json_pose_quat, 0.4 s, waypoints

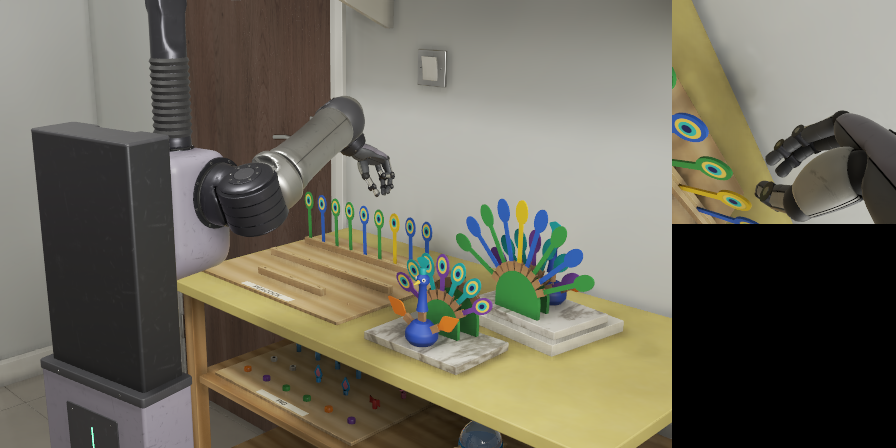R 644 -30 187, -6 -40 -91, 98 -18 2, 14, tips 13 26 104, 20 53 105, 5 52 105, -9 34 56. Base. Camera -982 -1111 660, 77 57 -27, 59 -80 -1
{"arm": {"position": [0.644, -0.030, 0.187], "rotation": [0.139, 0.751, 0.626, -0.154], "gripper": 0.014, "thumb": [0.013, 0.026, 0.104], "index": [0.020, 0.053, 0.105], "middle": [0.005, 0.052, 0.105], "ring": [-0.009, 0.034, 0.056]}, "base": [0.000, 0.000, 0.000]}

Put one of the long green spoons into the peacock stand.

{"arm": {"position": [0.645, -0.026, 0.138], "rotation": [0.139, 0.749, 0.630, -0.153], "gripper": 0.012, "thumb": [0.013, 0.028, 0.105], "index": [0.020, 0.050, 0.105], "middle": [0.005, 0.051, 0.105], "ring": [-0.009, 0.034, 0.055]}}
